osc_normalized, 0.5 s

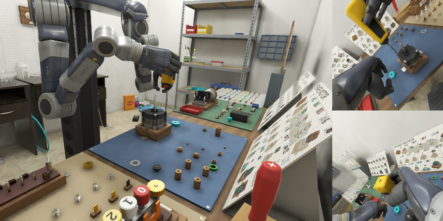R 405 21 279, -10 93 -35, 99 11 0, 36, tips 15 22 123, 21 72 126, 5 73 126, -11 73 122, -27 71 109. L 324 101 143, 0 0 -100, -97 26 1, 9, tips 17 -30 106, 18 -65 108, 6 -43 74, -10 -40 66, -21 -39 59. Base. Camera 764 -585 332, -49 82 -32, 85 53 6

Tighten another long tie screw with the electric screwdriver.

[-0.005, 0.003, 0.016, -0.009, -0.003, 0.278, 0.57, 0.000, 0.000, 0.000, 0.000, 0.000, 0.000, 0.000, 0.000, 0.000, 0.000, 0.000, 0.000, 0.000, 0.000, 0.000, 0.000, 0.002, 0.000, 0.000, 0.000, 0.000, 0.81, 0.000, 0.000, 0.000, 0.000, 0.000, 0.000, 0.000, 0.000, 0.000, 0.000, 0.000, 0.000, 0.000, 0.000, 0.000, 0.000, 0.000, 0.000]
